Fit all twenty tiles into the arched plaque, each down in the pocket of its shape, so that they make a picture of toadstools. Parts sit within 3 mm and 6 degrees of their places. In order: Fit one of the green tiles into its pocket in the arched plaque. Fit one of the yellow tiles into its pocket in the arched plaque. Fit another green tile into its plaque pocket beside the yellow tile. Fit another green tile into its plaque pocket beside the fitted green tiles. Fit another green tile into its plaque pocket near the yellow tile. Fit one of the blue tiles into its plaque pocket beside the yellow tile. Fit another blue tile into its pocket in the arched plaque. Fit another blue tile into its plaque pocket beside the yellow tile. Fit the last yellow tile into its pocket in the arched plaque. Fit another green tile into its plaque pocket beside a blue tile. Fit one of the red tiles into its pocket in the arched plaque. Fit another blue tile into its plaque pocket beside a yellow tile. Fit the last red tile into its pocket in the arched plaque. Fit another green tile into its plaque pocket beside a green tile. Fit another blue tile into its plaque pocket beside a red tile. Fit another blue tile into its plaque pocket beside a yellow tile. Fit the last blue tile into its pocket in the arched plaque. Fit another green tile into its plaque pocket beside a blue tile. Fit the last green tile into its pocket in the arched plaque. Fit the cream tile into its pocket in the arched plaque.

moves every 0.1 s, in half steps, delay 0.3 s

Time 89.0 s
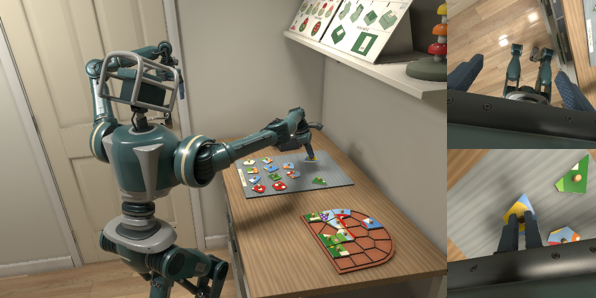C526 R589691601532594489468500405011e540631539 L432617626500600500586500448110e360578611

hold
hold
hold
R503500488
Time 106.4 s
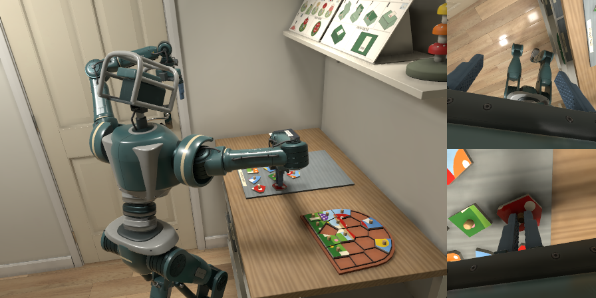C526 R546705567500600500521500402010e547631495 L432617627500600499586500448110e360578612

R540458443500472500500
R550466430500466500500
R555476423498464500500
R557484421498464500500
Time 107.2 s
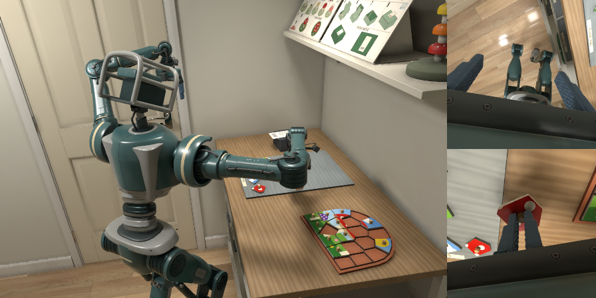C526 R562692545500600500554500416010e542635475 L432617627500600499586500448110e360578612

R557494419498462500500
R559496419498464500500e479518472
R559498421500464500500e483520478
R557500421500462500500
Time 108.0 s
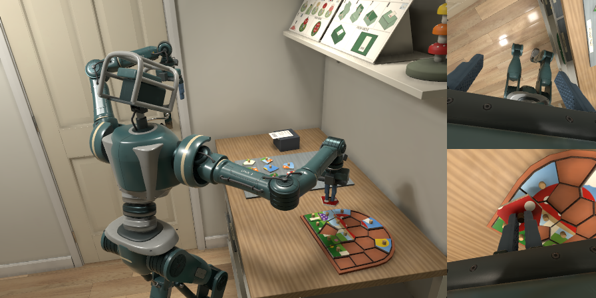C526 R586690512499600501589501455010e534643459 L432617627500600499586500448110e360578612

R550522432500464500500
R542524443500466500500
R528522461500476498500
R518516478498484498500
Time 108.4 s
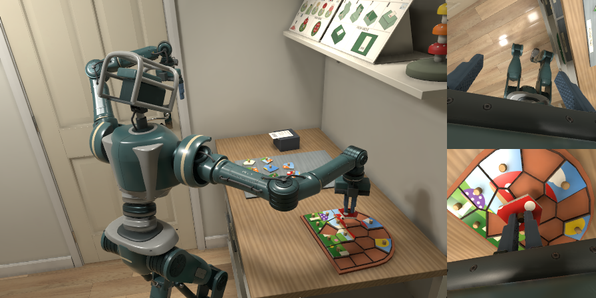C526 R598692495499600500598501479010e533643458 L432617627500600499586500448110e360578612

R509508491
hold
hold
hold
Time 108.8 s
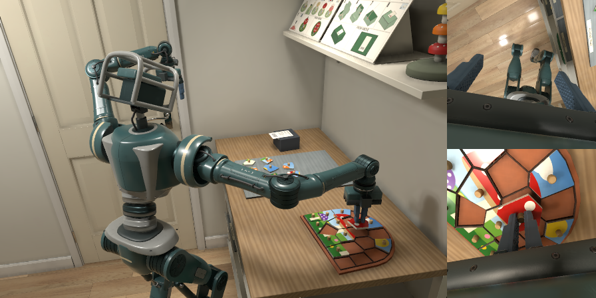C526 R604697488500600500600500495010e534642460 L432617627500600499586500448110e360578612

R498518502
R498534502e500506502
R498534502e498508500
R500524502502498500500
R500520500
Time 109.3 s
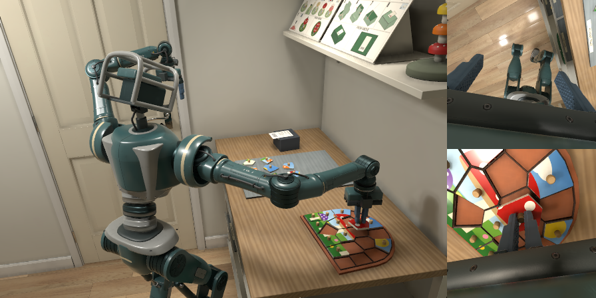C526 R604698488500600500600500495010e534642460 L432617627500600499586500448110e360578612

R500516500
R500508500
hold
hold
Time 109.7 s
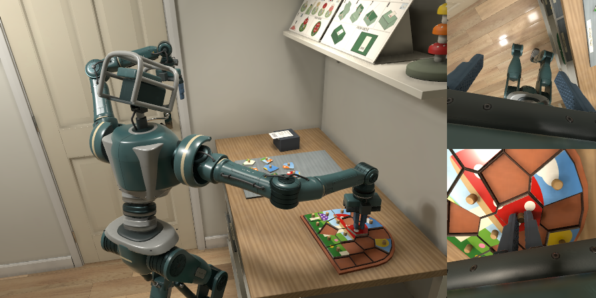C526 R604704488500600500600500496010e534643460 L432617627500600499586500448110e360578612

R500502500500500500514
R500500500
hold
hold
hold
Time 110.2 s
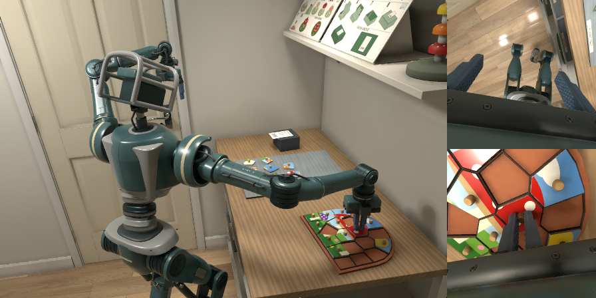C526 R604705488500600500600500496014e534643460 L432617627500600499586500448110e360578612

hold
hold
R498486502
R497472508
R491456527
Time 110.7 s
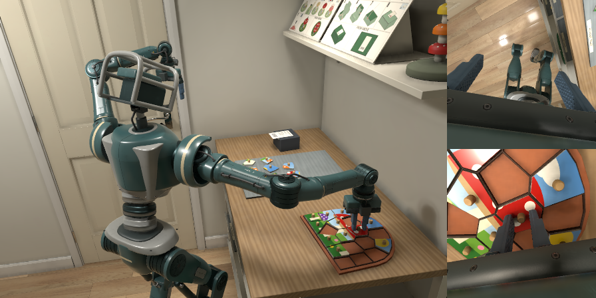C526 R604705488500600500600500496024e534643460 L432617627500600499586500448110e360578612

R483450548
R474454573
R466464591
R463476599
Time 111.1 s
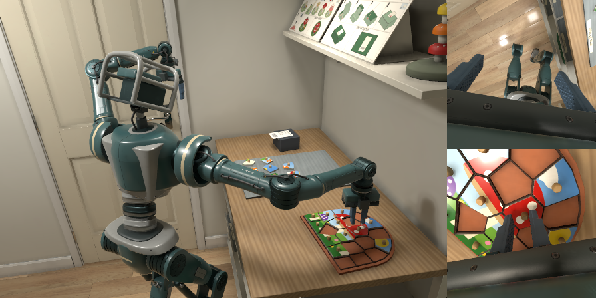C526 R602698492500600500600500496024e534643460 L432617627500600499586500448110e360578612

R464484603
R462490603
R462494603
R462498603
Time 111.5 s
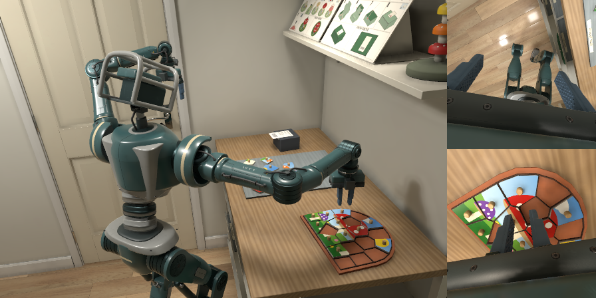C526 R595691510500600500600500496024e536641463 L432617627500600499586500448110e360578612

R464500603
R464500603e521474558
R464502603e521472562
R464502603e520474570
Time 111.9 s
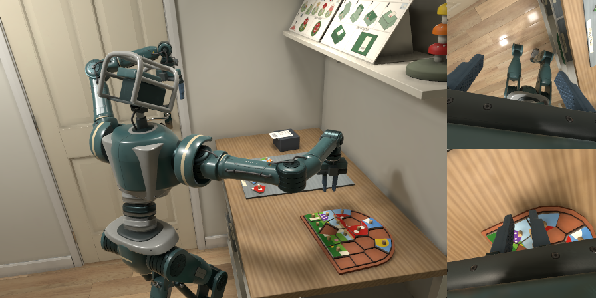C526 R587690532500600500600500496024e541637471 L432617627500600499586500448110e360578612

R461506601e516476573
R463506601
R463506601
R462510603
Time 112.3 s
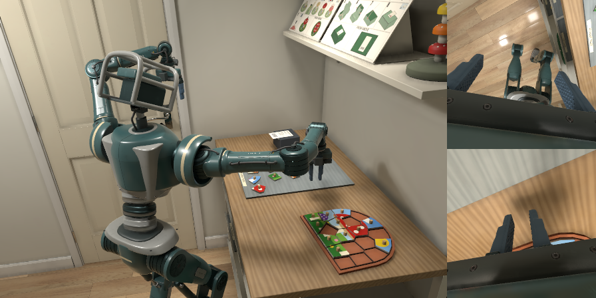C526 R579691554500600500600500496024e546631485 L432617627500600499586500448110e360578612

R463512601
R466514591
R473516576
R480516555
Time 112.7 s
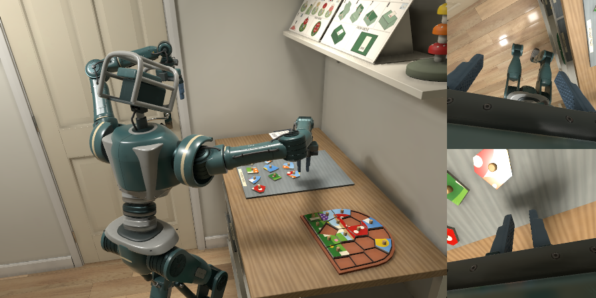C526 R571692575500600499600500496024e548628502 L432617627500600499586500448110e360578612

R490512533
R496506515
hold
hold
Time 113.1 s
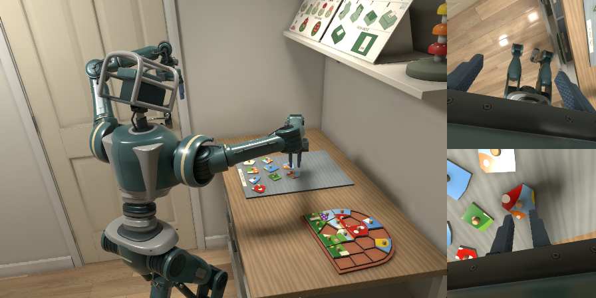C526 R566695589499600499600501496024e547628517 L432617627500600499586500448110e360578612

hold
R502518500
R502536500
R500540498
R500530500
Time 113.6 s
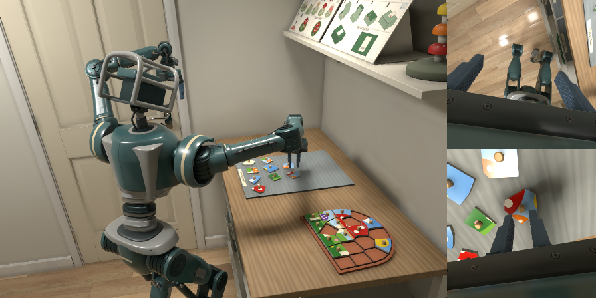C526 R566696590500600500600500496024e547628519 L432617627500600499586500448110e360578612

R500518500
R500510500
R500506500
hold
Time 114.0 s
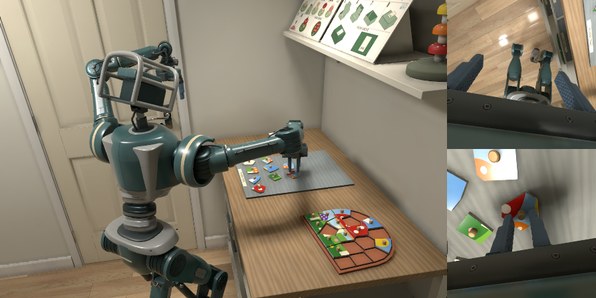C526 R566703590500600500600500496024e547631520 L432617627500600499586500448110e360578612

R500500500
R500498500500500500476
R500500500
hold
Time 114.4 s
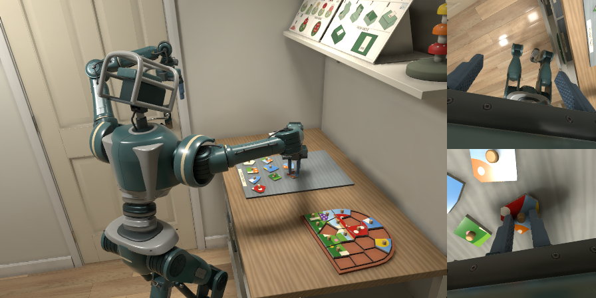C526 R566705590500600500600500496024e547632520 L432617627500600499586500448110e360578612

hold
hold
hold
R500488498
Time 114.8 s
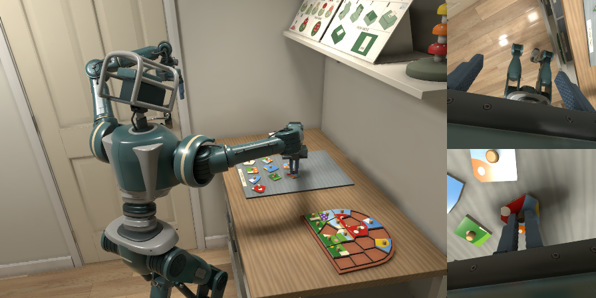C526 R566704590500600500600500496011e547632520 L432617627500600499586500448110e360578612

R503474492
R509456471502502500500e504476467
R518450448500504500500
R525454423500504500500
R531466406500504500500
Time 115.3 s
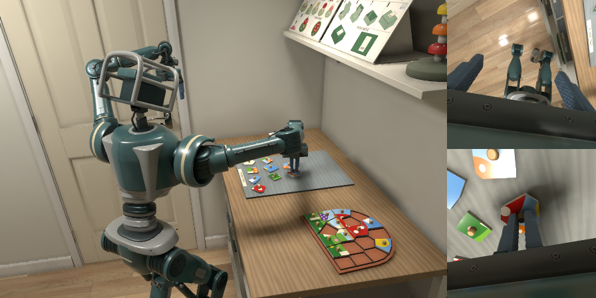C526 R566701589500600500600500496011e547631519 L432617627500600499586500448110e360578612

R532476398500504500500
R534482395498504500500
R534488395498506500500
R534492395
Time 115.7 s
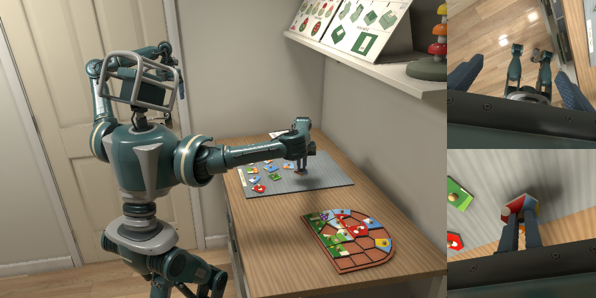C526 R571693575500600501600500493011e548628504 L432617627500600499586500448110e360577612

R534496393500504500500
R534498393500504500500
R536500395498506500500
R536500395498506500500
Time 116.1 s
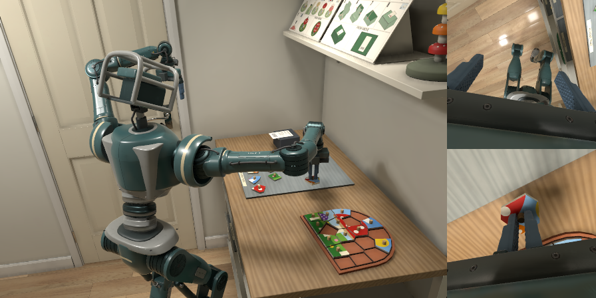C526 R579690550500600500599500490011e546631485 L432617627500600499586500448110e360577612

R534502395
R534504393500504500500
R534506393
R534506395498504500500e474528467
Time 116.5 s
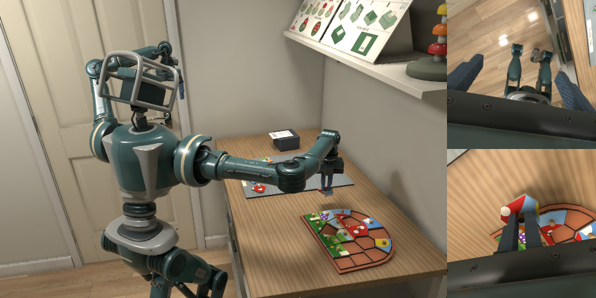C526 R587690528500600500599500486011e540637471 L432617627500600499586500448110e360577612

R534506395498506500500
R534508397500506500500
R534510393
R534512395498504498500
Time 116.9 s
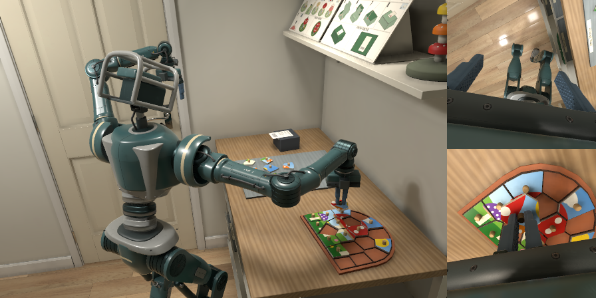C526 R594691506500600500599500483011e535642461 L432617627500600499586500448110e360577612

R532516408498506498500
R527520422
R518518446500502500500
R510512467
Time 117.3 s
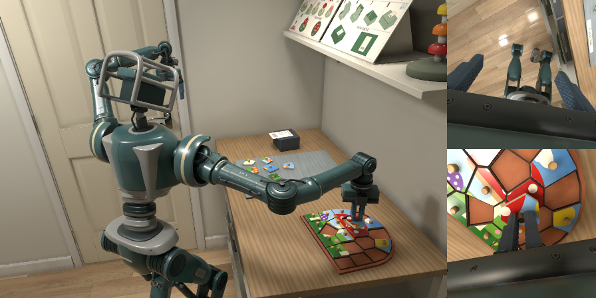C526 R601694484500600500598500480011e531645457 L432617627500600499586500448110e360577612

R504506485
hold
hold
hold
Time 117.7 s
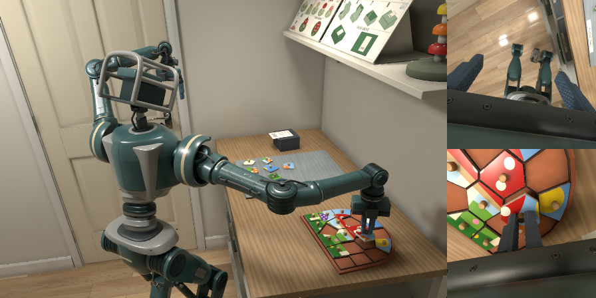C526 R604697473500600500598500478011e531645457 L432617627500600499586500448110e360577612

hold
hold
R500500502
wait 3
R500516502
R500530502500502500500
R500534500
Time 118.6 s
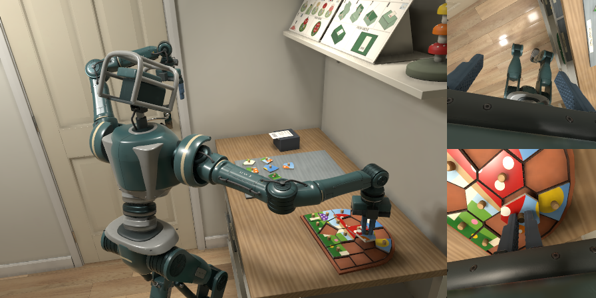C526 R605697474500600500598500478011e531644457 L432617627500600499586500448110e360577612

R500526500e498508500
R500520500
R500516500
hold
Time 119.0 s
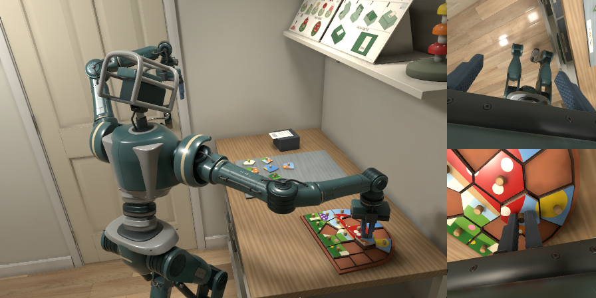C526 R605702474500600500597500477011e531644457 L432617627500600499586500448110e360577612

hold
hold
R500502500500500500514
hold
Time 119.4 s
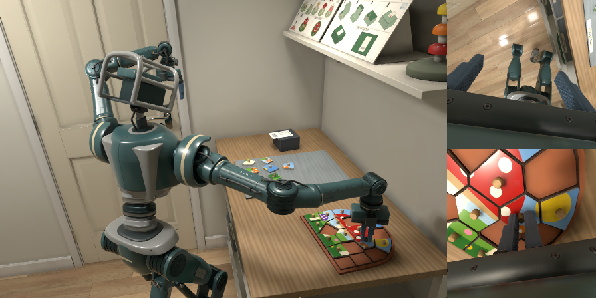C526 R605705474500600500597500477011e532645457 L432617627500600499586500448110e360578612

R500500500
hold
hold
hold
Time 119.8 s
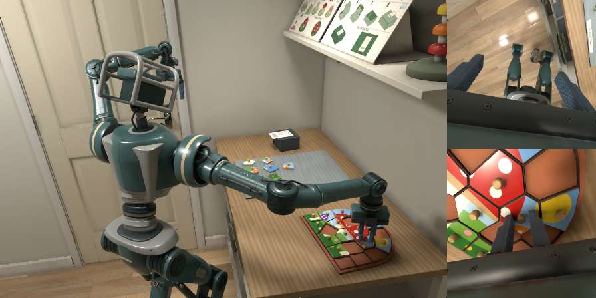C526 R605705474500600500597500477025e532645457 L432617627500600499586500448110e360578612

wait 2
R498488502
R495472507
R480458522
R465450542
R449454560e480516480
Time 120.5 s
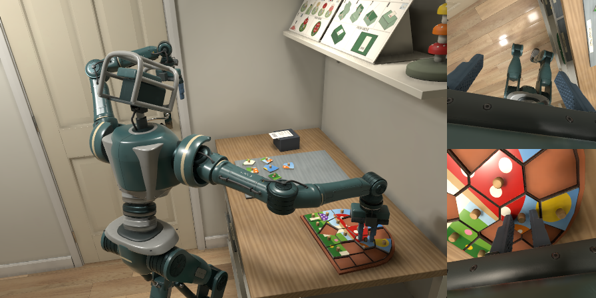C526 R605704474500600500597500477025e531645457 L432617627500600499586500448110e360578612

R436464572e482516482
R429478579e484514486
R427486583e489506489
R427490585e496506496
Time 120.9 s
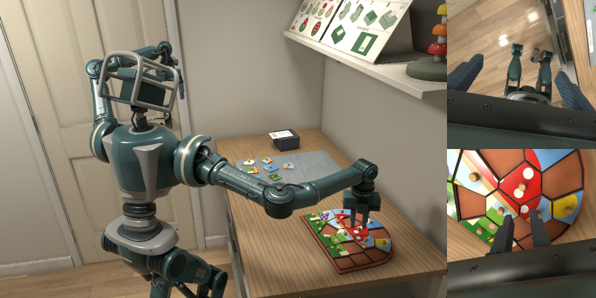C526 R598695482500600500597500477025e528647454 L432617627500600499586500448110e360578612

R425494583e498504498
R425496583e507498507
R425498585e511494511
R427500585
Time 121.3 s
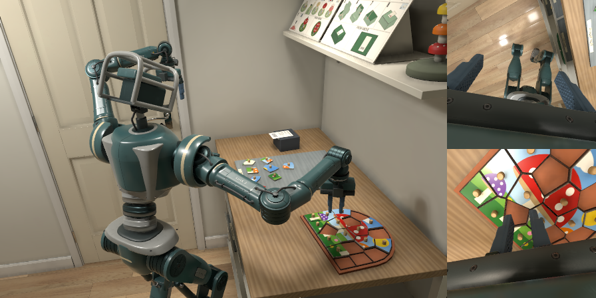C526 R583691498501600499597499477025e526649451 L432617627500600499586500448110e360578612

R427502585
R425504583
R425504583
R427504583
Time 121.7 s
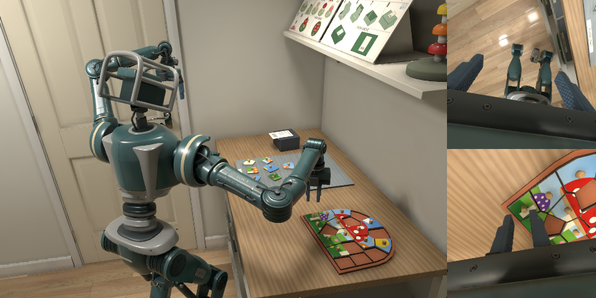C526 R567690516500600499597499477025e528648453 L432617627500600499586500448110e360577612

R427506583502500500500
R427506583
R427506581
R427508583
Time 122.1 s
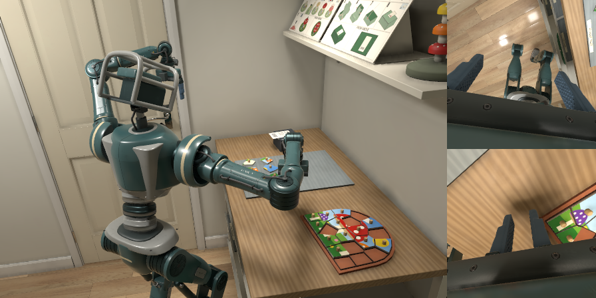C526 R552691533500600499597500477025e534642461 L432617627500600499586500448110e360577612

R429510581e533458593
R436514574e527460590
R447514563e518466583
R461514543
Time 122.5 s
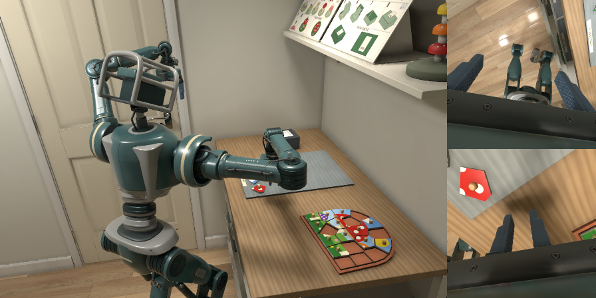C526 R536692550501600499597499477025e543635476 L432617627500600499586500448110e360577612

R477510525
R489506511
hold
hold
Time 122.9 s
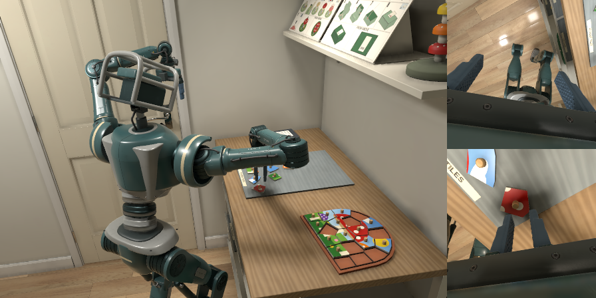C526 R525695563500600499597499477025e547628493 L432617627500600499586500448110e360578612

hold
hold
R502518500
R504536502
R502540500
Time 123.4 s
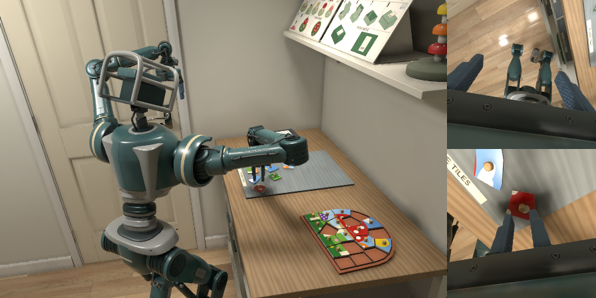C526 R523696565500600500597500477025e547628495 L432617627500600499586500448110e360578612

R500532500
R500520500
R500512500
R500506500
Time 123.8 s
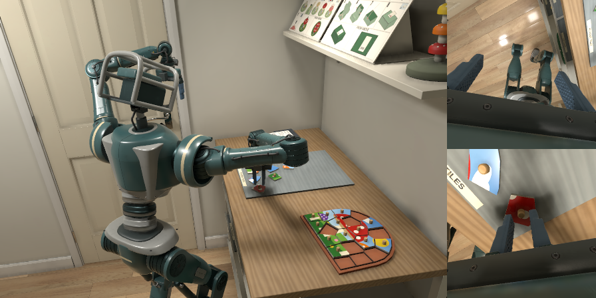C526 R524701565500600500597500477025e547629496 L432617627500600499586500448110e360578612

hold
hold
R502500500500500500475
hold
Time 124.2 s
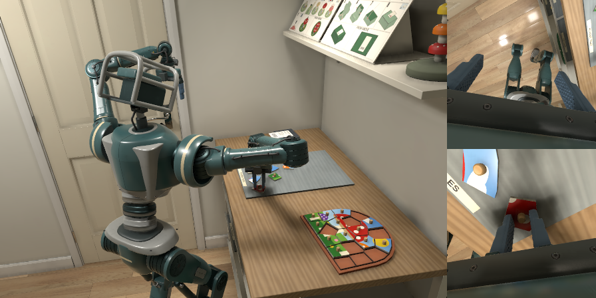C526 R524705565500600500597500477025e548630496 L432617627500600499586500448110e360578612

R500500500
hold
hold
hold
hold
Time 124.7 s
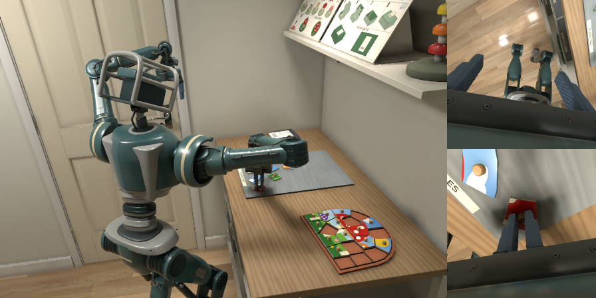C526 R524705565500600500597500477011e548630496 L432617627500600499586500448110e360578612

hold
R502488500500498500500
R507472495500496500500
R522454481500490500500
R540446465500484500500
R562452448500478502500
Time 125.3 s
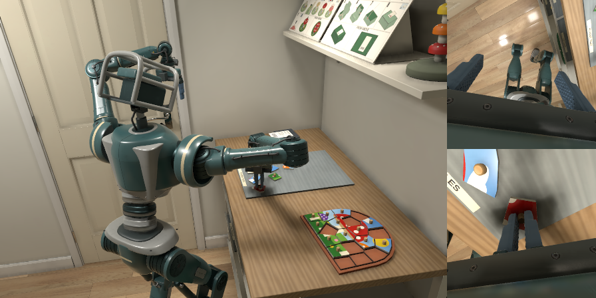C526 R524703565500600500598500478011e548630496 L432617627500600499586500448110e360578612

R577464437500474500500
R585478432498472500500
R586486430498470500500
R586492428498470500500
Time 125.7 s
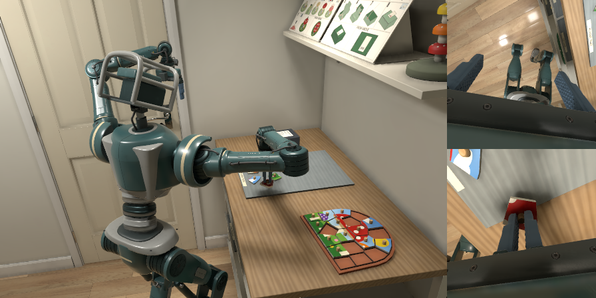C526 R534693556500600501600501491011e545631484 L432617627500600499586500448110e360578612

R586494428500470498500
R588498427500470498500
R588500429500470500500e476522467
R588504429498472500500e483522478
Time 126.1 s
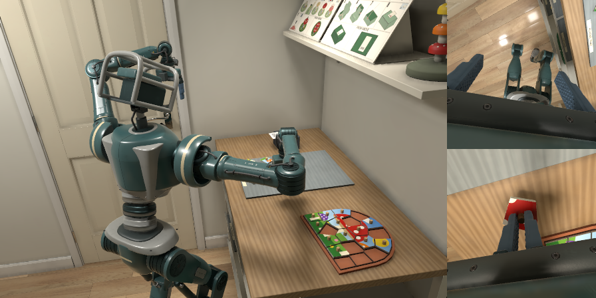C526 R552690542499600500599501512011e540638469 L432617627500600499586500448110e360578612

R588506429500472498500
R586506428500470498500
R586508428498470498500
R586510430498470500500
